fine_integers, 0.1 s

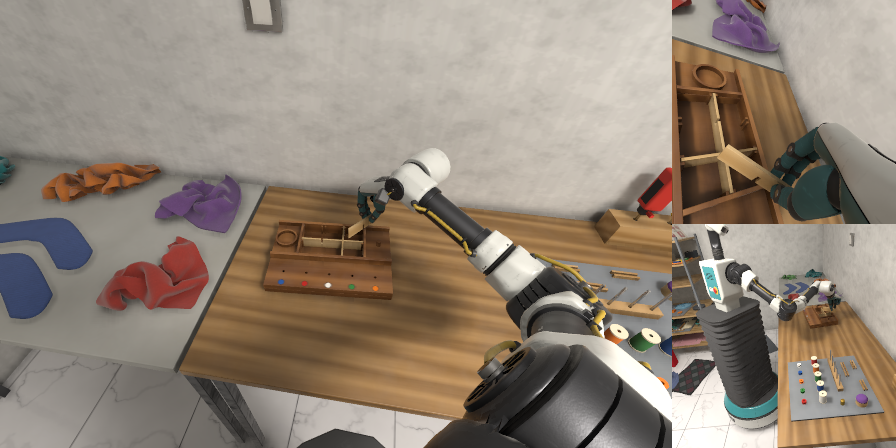R 491 -487 901, 3 1 -100, 99 10 3, 0, tips 15 39 124, 24 54 125, 6 54 125, -10 43 56, -22 42 51. Base. Head -37 43. Camera 75 -56 1453, 56 -44 -70, -60 -80 2
49150,-48708,90106,20947,23181,480,0,1460,3944,12425,2372,5351,12507,590,5360,12539,-998,4263,5609,-2206,4187,5101,0,0,0,-6432,7432

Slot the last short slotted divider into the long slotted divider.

50618,-46671,89776,19041,24724,649,0,1560,5359,11922,2193,4730,12302,592,4683,12193,-1026,4194,5616,-2171,4196,5106,11,7,3,-6410,7434
